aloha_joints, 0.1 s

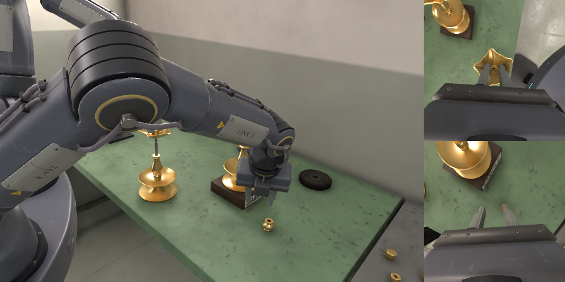R joints 13 44 21 80 -20 47 132, 597 -155 89, 19 33 -92, 85 -52 -1, 40. L joints -44 11 -25 114 1 46 135, 398 71 203, 18 -33 -93, -88 -47 0, 20. Torso joints 522. Base. Camera 272 -656 510, 33 84 -43, 94 -35 4
[-0.770, 0.195, -0.438, 1.991, 0.017, 0.806, 2.364, 0.18, 0.226, 0.775, 0.360, 1.402, -0.348, 0.825, 2.310, 0.37, 0.522, 0.000, 0.000, 0.000]

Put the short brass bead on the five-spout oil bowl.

[-0.769, 0.194, -0.438, 1.991, 0.018, 0.806, 2.362, 0.00, 0.224, 0.824, 0.312, 1.361, -0.363, 0.774, 2.373, 0.37, 0.522, 0.000, 0.000, 0.000]
